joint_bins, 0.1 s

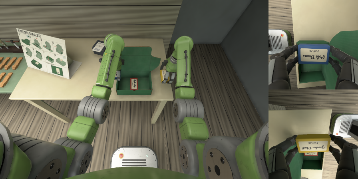R joints 4 9 54 49 63 -141 -127, 579 -202 965, 4 13 -99, -100 0 -4, 83, tips 19 -49 147, 18 49 146, -18 50 147, -18 -49 147. L joints -12 9 58 45 43 -135 -119, 592 114 978, 12 9 -99, 99 0 12, 79, tips 18 50 146, 18 -46 147, -18 -46 146, -18 49 146. Torso joints 758. Base. Head 0 59. Camera 101 -1 1591, 51 0 -86, 0 -100 0

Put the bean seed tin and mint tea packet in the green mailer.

128 128 128 128 127 129 127 138 128 128 128 128 128 128 128 128 128 128 128 128 122 155 101 109 118 142 127 131 128 128 128 128 128 128 128 128 128 128 128 128 128 128 128 128 128 128
